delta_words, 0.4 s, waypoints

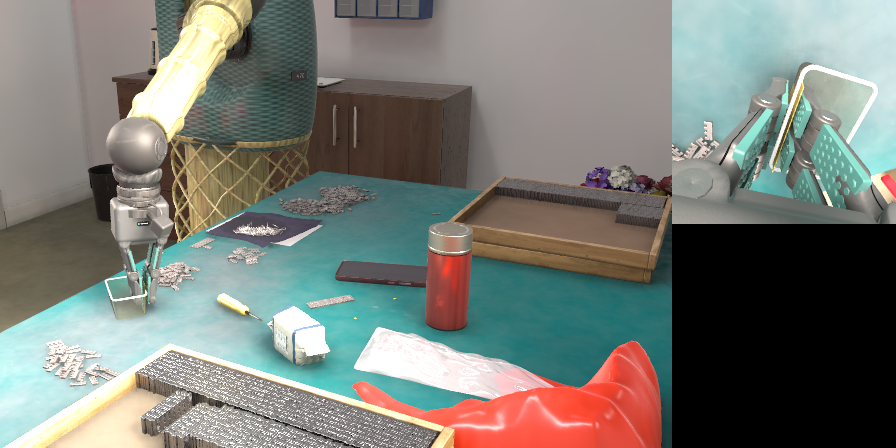R -307 466 1046, -5 100 -2, -91 -5 -41, 7. Camera 495, 0 32 95, 100 0 0

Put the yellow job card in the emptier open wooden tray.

R right 2 up 29 away 1 tipaway 0 open 2
